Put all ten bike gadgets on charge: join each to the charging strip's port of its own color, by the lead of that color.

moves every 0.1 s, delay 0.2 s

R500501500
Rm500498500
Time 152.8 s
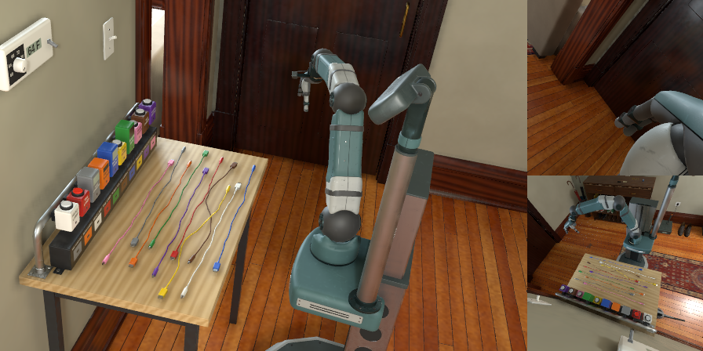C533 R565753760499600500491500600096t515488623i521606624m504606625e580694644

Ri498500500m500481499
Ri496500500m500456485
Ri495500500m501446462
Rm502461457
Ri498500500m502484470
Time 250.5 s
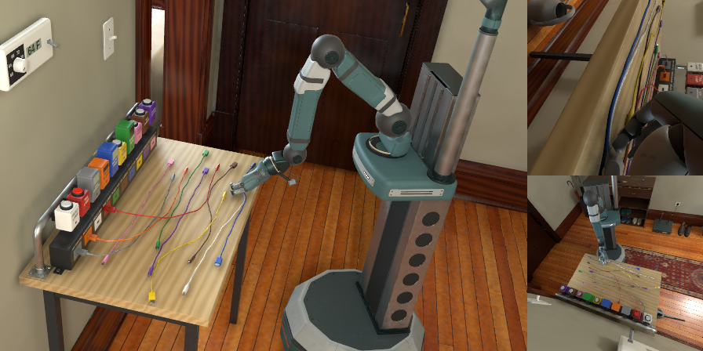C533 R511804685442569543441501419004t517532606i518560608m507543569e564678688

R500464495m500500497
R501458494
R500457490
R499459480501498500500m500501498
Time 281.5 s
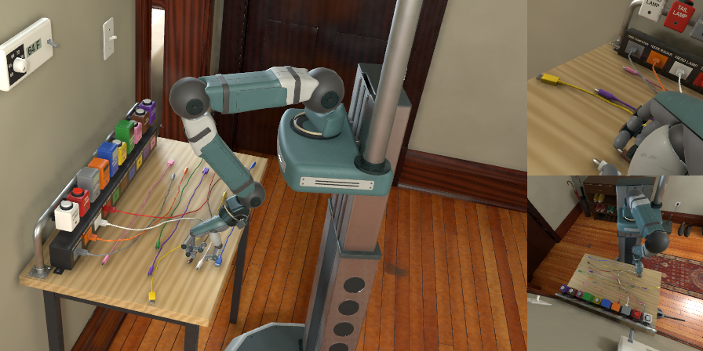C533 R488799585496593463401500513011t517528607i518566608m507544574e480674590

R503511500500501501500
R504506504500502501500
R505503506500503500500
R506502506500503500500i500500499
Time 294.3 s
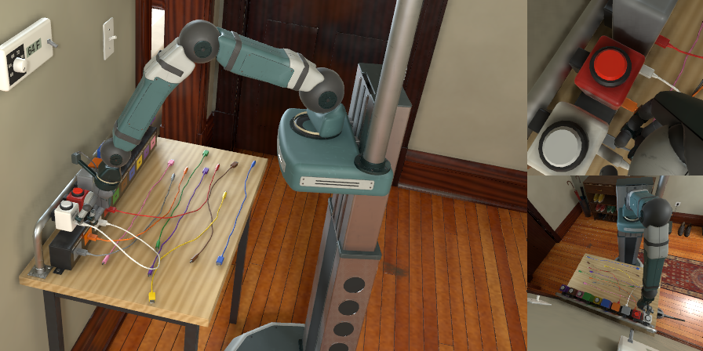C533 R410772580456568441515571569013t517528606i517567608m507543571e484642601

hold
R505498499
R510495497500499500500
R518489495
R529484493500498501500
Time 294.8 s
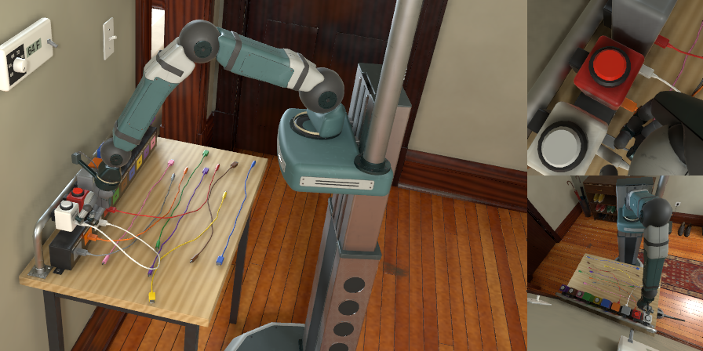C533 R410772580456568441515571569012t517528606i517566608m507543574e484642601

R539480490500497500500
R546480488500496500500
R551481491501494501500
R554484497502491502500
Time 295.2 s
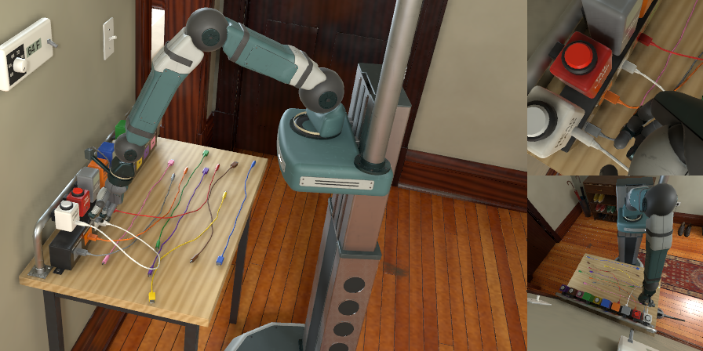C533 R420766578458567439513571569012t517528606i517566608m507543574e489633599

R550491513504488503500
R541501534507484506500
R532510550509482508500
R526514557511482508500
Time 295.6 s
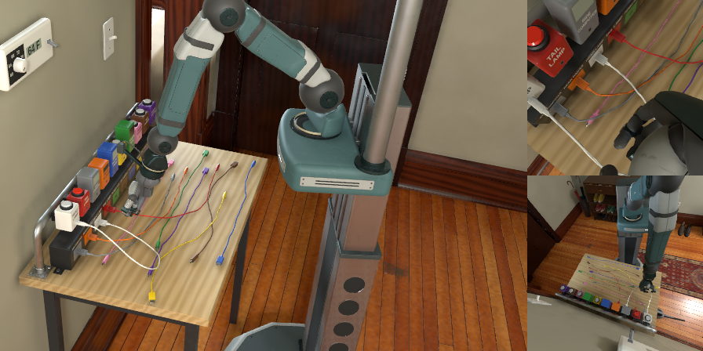C533 R441759579463567436503570572012t517528606i517566608m507543574e497621600

R524514560513483507500
R522513562514483507500
R522511563515484507500
R521510565517485506500
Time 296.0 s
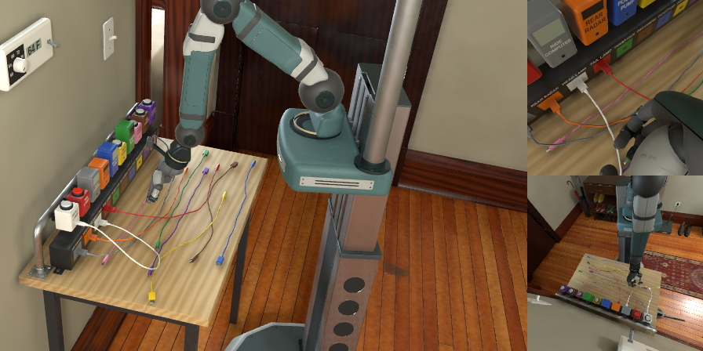C533 R452763602472573438476557578012t517528606i517566608m507543574e494622613

R520508566518486504500
R519507566519486502500
R519505567520486501500
R519504568521485500500
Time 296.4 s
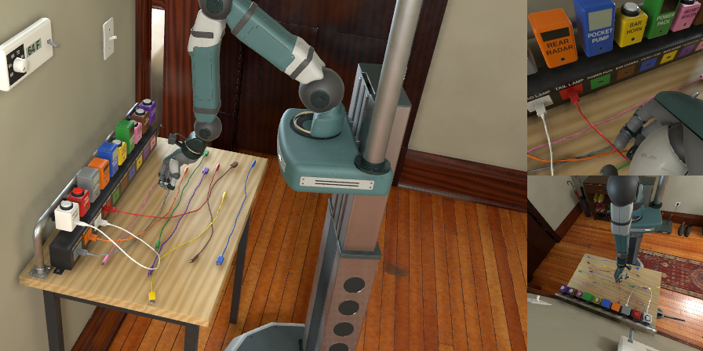C533 R459768627477584450454536581012t517528606i517566608m507543574e492626631

R521505568522485498500
R525508565522484497500
R530512562523484495500
R534515560524483493500
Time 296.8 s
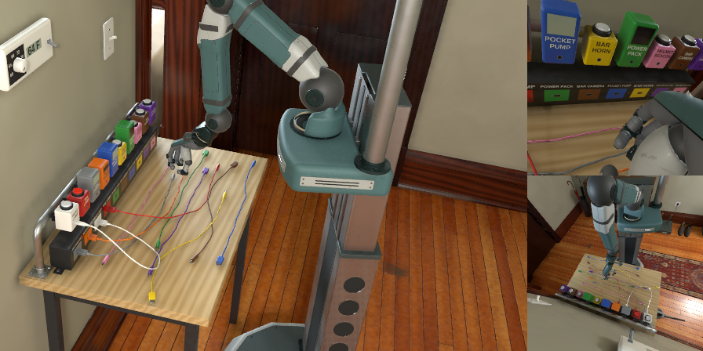C533 R464770653485595472437512577012t517528606i517566608m507543574e496629648

R537518557524483491500
R539520555524483489500
R541522552524484488500
R543524550524484487500
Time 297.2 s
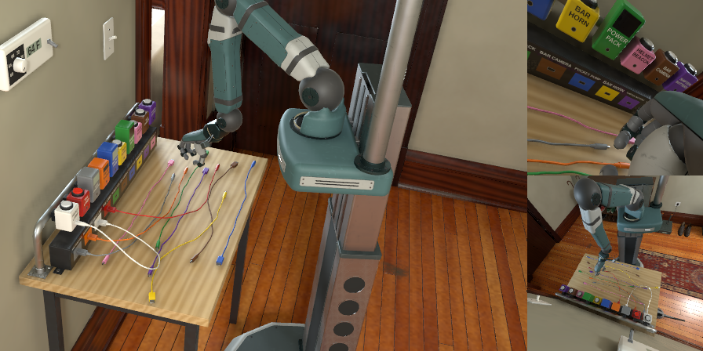C533 R475775676496600503421495561012t517528606i517566608m507543574e500636664

R544524546522485486500
R542523541520487486500
R536519533516490488500
R528513524511493492500
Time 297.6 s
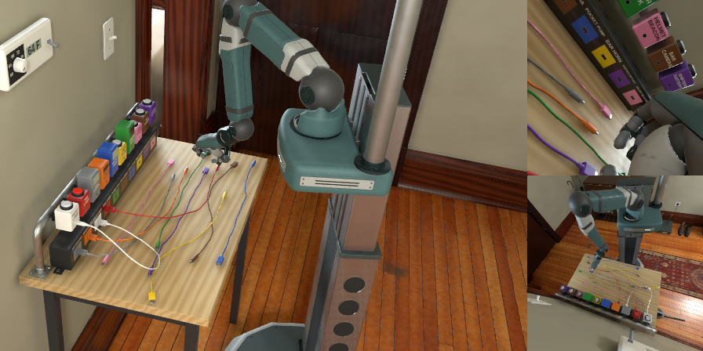C533 R488784696509593536409493540012t517528606i517566608m507543574e506649678

R519507516506496495500
R514503510
hold
hold
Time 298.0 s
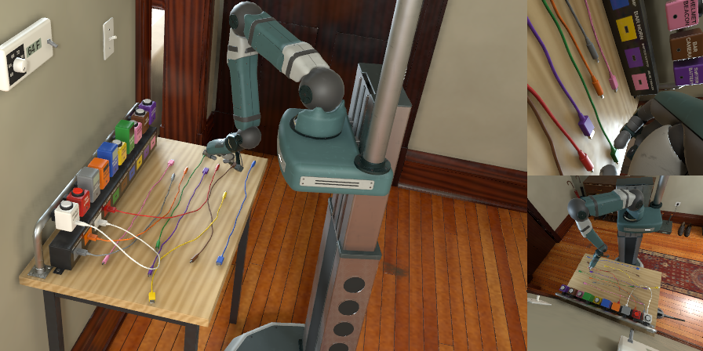C533 R496790705516583553405499530012t517528606i517566608m507543574e510657684

hold
R507504510
R506508516499501501500
R505514524499502500500
R504519528
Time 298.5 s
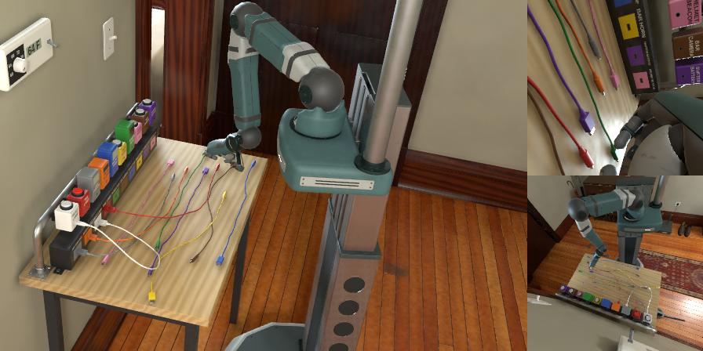C533 R496790706516583554405499530012t517528606i517566608m507543574e511657685

R505522524500501500500
R507523516
R508519509
R508514505
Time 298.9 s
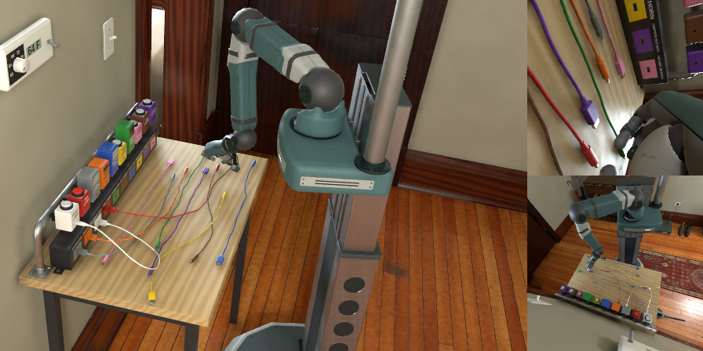C533 R495797714518583553405500532012t517528606i517566608m507543574e512663687

R508509504
R508507504
hold
hold
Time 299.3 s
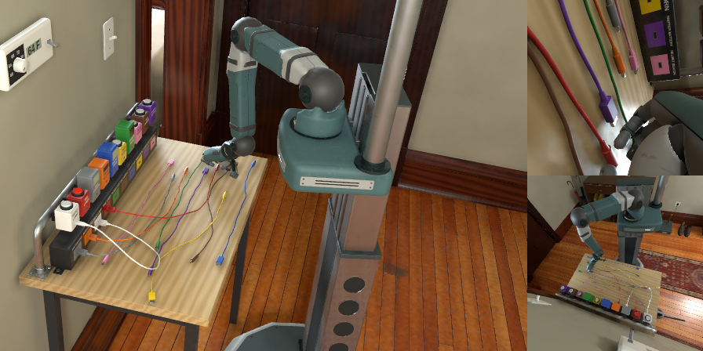C533 R494803715518583553405500533012t517528606i517566608m507543574e512669687

R509501505
hold
Rt501504500i501495500
hold
Ri500495500
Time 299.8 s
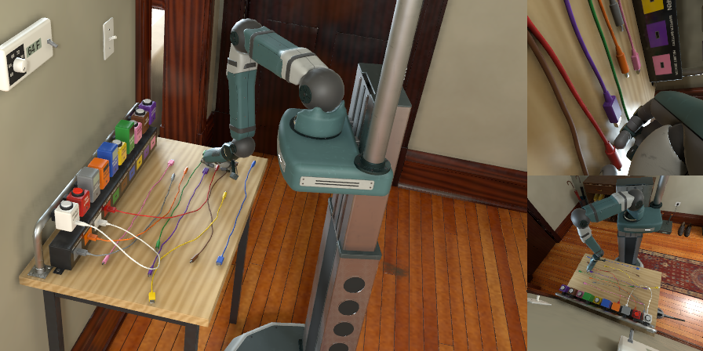C533 R494804715518583553405500533012t517528606i517565608m507543574e512670687

Rt500503500i500497500
hold
Rt500502500
Rt501502498i501496498
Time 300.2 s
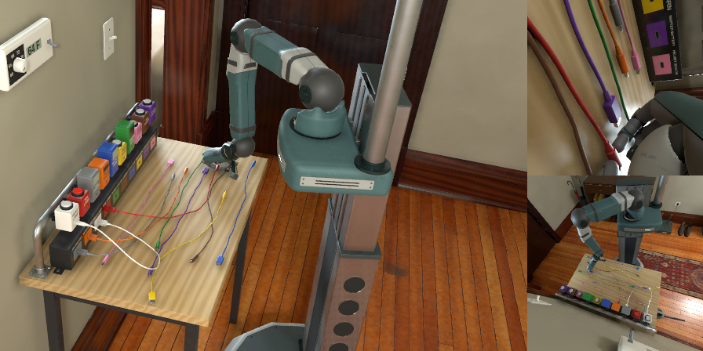C533 R494804715518583553405500533004t517533606i518560608m507543574e512670687

Rt501510494i502488494m500500498
Rt502512493i503487493m500500497
Rt501508496i502491496m500500497
R509501504499500501500t500504499i500495499m500500497
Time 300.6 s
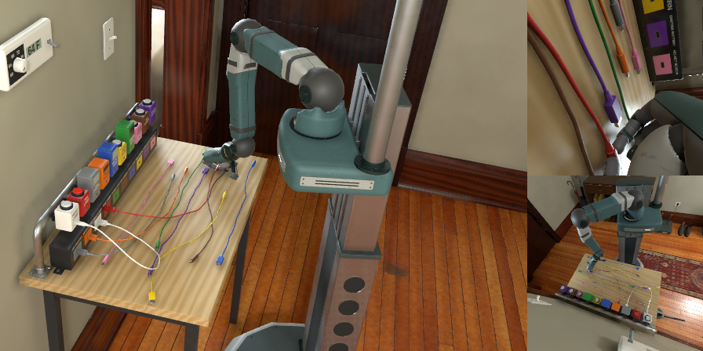C533 R494804715518583553405500533000t518535605i519557607m507543572e512670687

R509502504498501501500t500502499i498497499m500500497
R509502505496503502500t500502499m500500497
R509502506492507504500t500502499i500498499m500500497
R509502506489510505500t500501500i500499500m500500497
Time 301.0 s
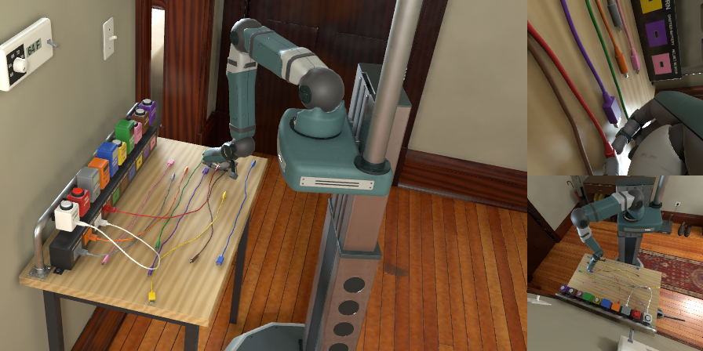C533 R494804715518584551406500534000t518535606i519557607m507544568e512670687

R509502505488512506500m500501499
R509502505489512506500t500499500m500500501
R509502505492509505500m500500503
R509502505495506504500i500500501m500500503
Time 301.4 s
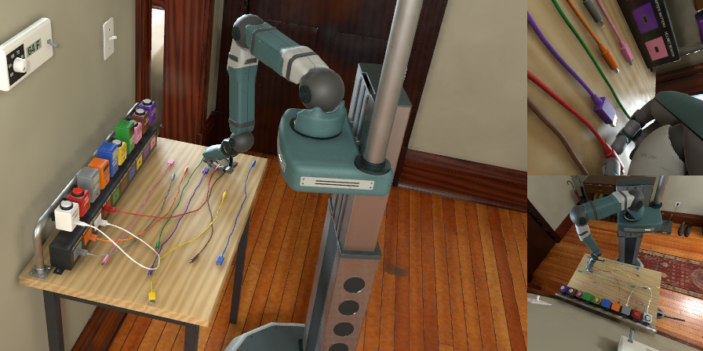C533 R494805715519591536412500548001t518534606i519557607m507544566e513667688

R509502505497503502500i500501500m500500503
hold
Rm500500502
Rt500501500i500499501
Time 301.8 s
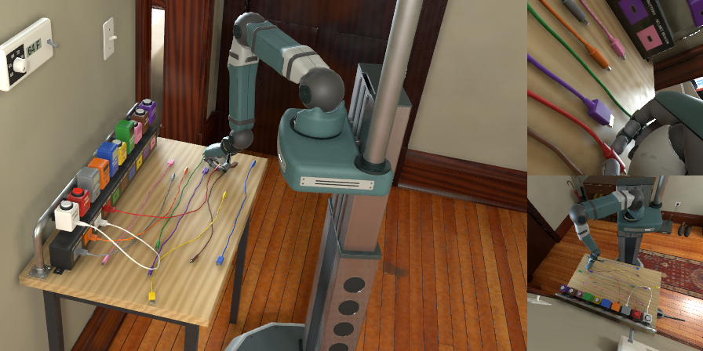C533 R494805714518594528416500555002t518533606i519557607m507544569e514666688

Rt500504499i500498500m500500499
Rt501507497i501495498m500500497
Rt501510495i501492496
Rm500500497
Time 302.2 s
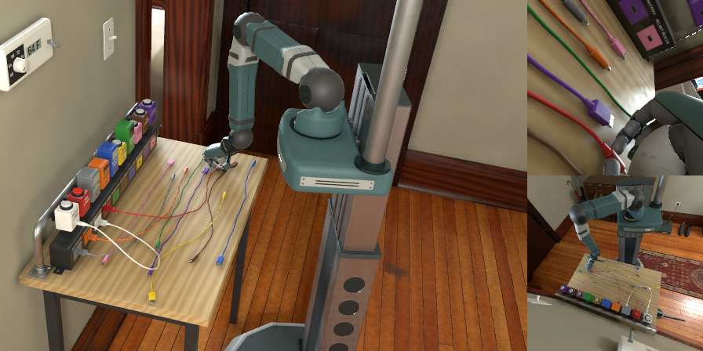C533 R494805714518594528416500555001t518534606i519556607m507544570e514665688

R509501505t501510495i502490495m500500497
R509496505m500500497
R509488504m500500497
R508473500500499501500t501509496i502492496m500501498
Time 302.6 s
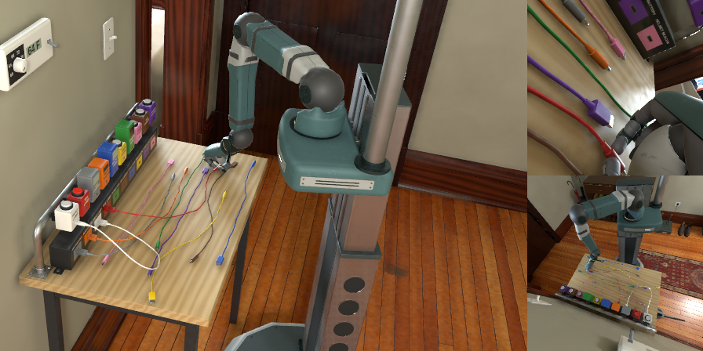C533 R494805714518594528416500555000t518535606i519556607m507544566e514665688

R507461495500498501500t501505497i501495497m500501498
R506450492500497500500t500504498i500496498
R506445491499497500500t500505498i500494497
R504443489499496500500t501507497i501493496
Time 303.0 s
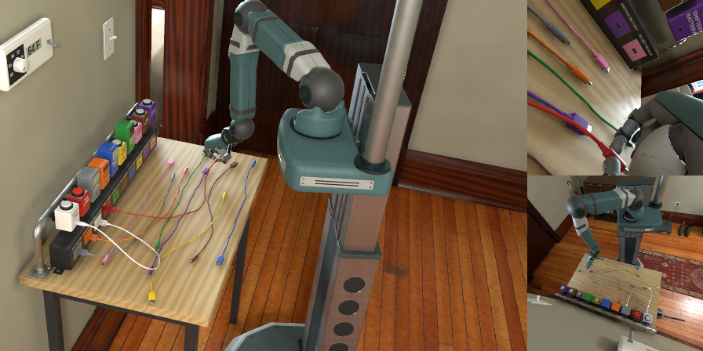C533 R494792712517594529415500553000t518535606i519556608m507545563e514655686

R502444486499494499500t501508496
R497447481500490497500t501509496i502491495
R492452476500486496500t501510495i502490494
R485459470499482494500
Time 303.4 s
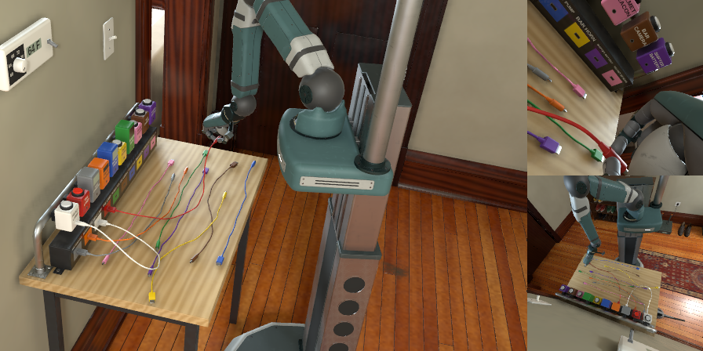C533 R491769704517594529412501547000t518535606i519556608m507545562e516632676

R479467466499478492500t501511495i502489494
R476475461500474491500
R475482456500472490500
R477487452501472491500
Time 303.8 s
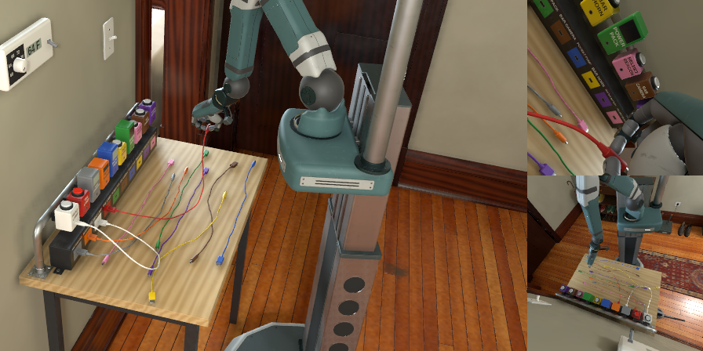C533 R483752690518592535403510523000t518536606i521556608m507545562e518614659

R479491449501472491500
R482495446501471492500
R484498444501471492500
R484500443502471493500
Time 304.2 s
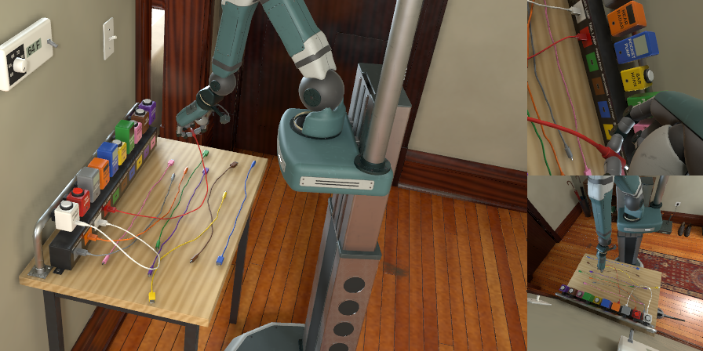C533 R473747668515589544404524485000t517536606i522555608m507545562e516607644

R482500443502471493500
R477499444502472493500
R472498445503472493500
R467497448503473494500t503510495i498489492
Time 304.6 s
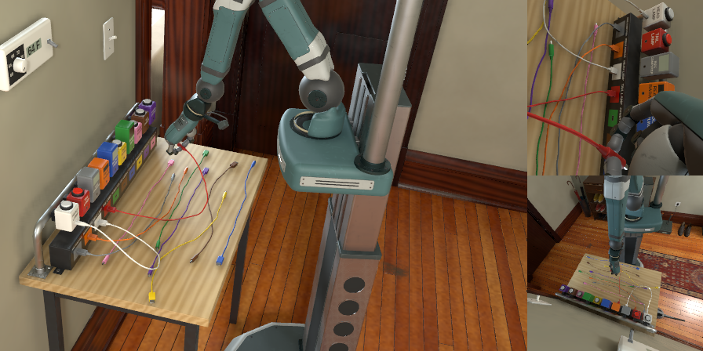C533 R466746646505585552421535450000t517536606i522555608m507545562e514605631

R463497450503474494500
R460496452503476495500
R459499453503478495500
R461507456503480496500
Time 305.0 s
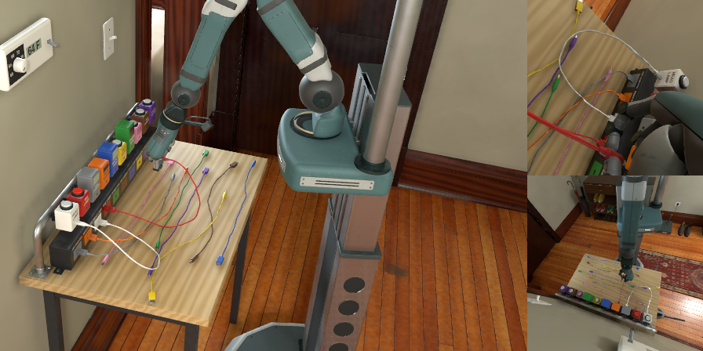C533 R452744625492583556448544427000t517536606i526554608m507545562e511605620

R464518458503483496500
R470532464502488498500t504510495i495490493
R477542471501492499500
R482546477500495500500
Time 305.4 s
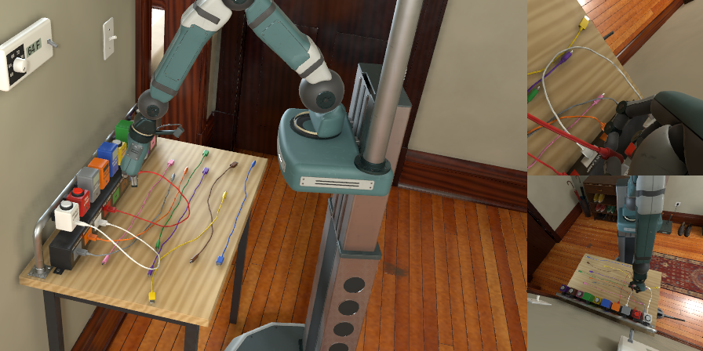C533 R436748608482581556471550418000t517536606i526554608m507545562e503613611

R483545482500496501500t503510495i500490493
R480537489
R478528494500500501500
R480517498
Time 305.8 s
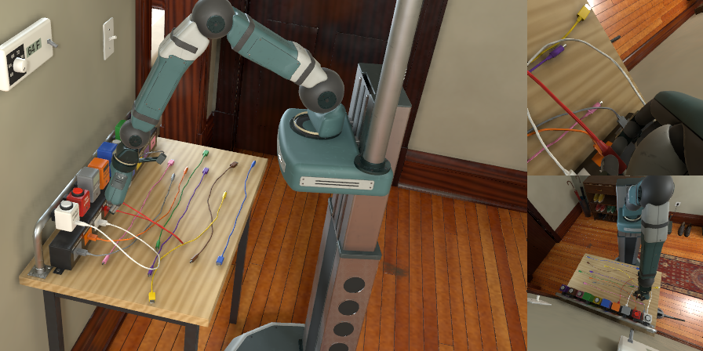C533 R428766600479581555478551417000t520536606i519555608m507545562e490628604

R486509500500501501500
R493503501t500509496i501492496
R499501500t500505497i501495497
Rt499504498i501496498
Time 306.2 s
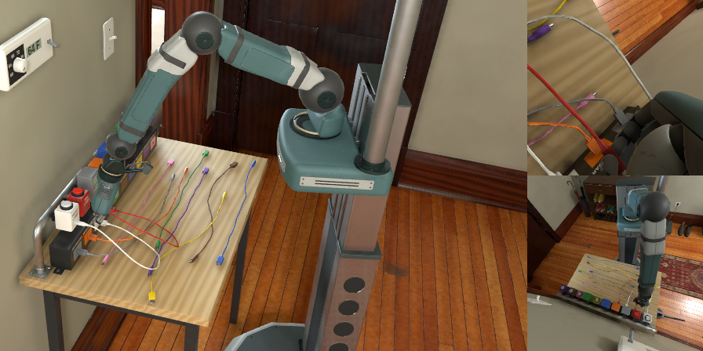C533 R420772599479581555477551417000t521536606i519555608m507545562e485638604

hold
Rt499505498
hold
hold
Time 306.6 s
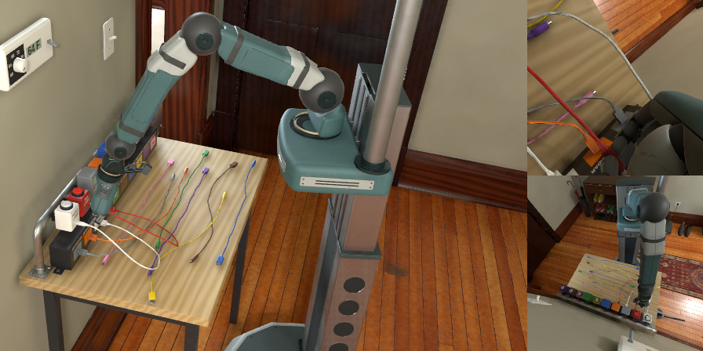C533 R419772600479581555476551417000t520535606i519555608m507545562e485639604

hold
R501501499501499498500
R499501498502497495500
R497502497503494492500
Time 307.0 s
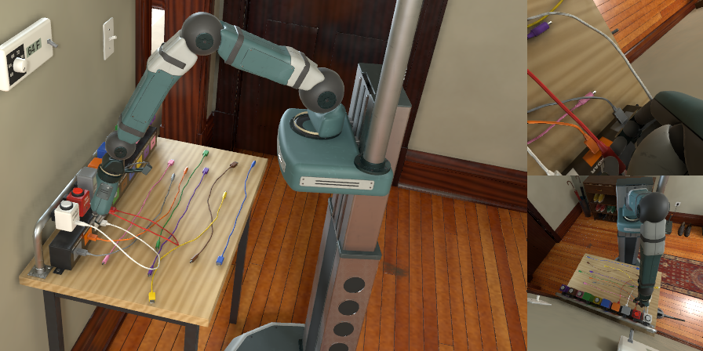C533 R419772600479581555477551417000t519535606i519556608m507545562e485639604

R496502497504492490500
R497503497503493490500
R499501498502495493500
R501501499501497497500
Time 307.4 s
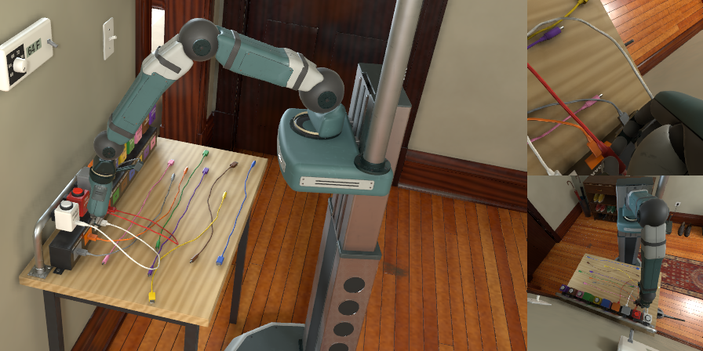C533 R418773599483580557490556418000t519535606i519556608m507545562e483642603

hold
Ri501495497
hold
hold
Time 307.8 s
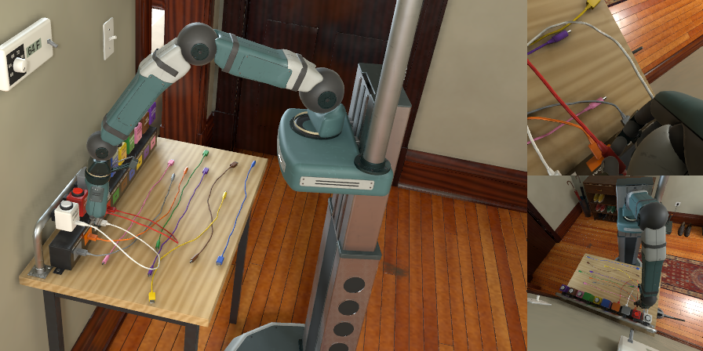C533 R417773599485580558496558418000t519535606i519556608m507545562e482645602

hold
hold
R501500501
hold
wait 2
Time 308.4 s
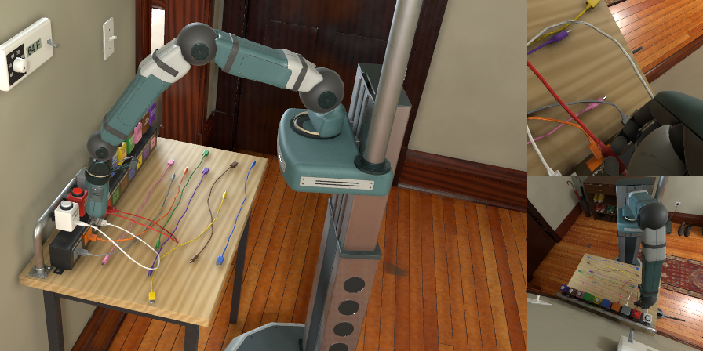C533 R417773599485580558496558419000t519535606i519556608m507545562e482645603

hold
R498500500500501501500
R495500501500502501500
R494501501500502501500
R495501501500501501500
R496499500
